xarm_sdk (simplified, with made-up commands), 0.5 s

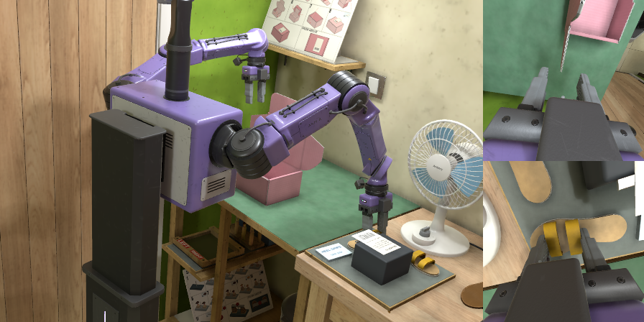R 512 -405 41, -6 -20 -98, -96 28 1, 50. L 648 215 271, -5 -14 -99, -99 15 2, 47. Base. Camera -941 -1041 864, 72 58 -38, 66 -75 10
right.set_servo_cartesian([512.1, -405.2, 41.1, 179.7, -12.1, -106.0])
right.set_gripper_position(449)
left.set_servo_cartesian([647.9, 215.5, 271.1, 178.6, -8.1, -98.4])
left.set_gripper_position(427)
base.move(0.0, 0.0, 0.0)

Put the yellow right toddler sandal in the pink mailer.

right.set_servo_cartesian([513.3, -400.0, 142.6, 180.2, -12.0, -106.1])
right.set_gripper_position(357)
left.set_servo_cartesian([648.6, 214.8, 270.6, 178.5, -8.1, -98.4])
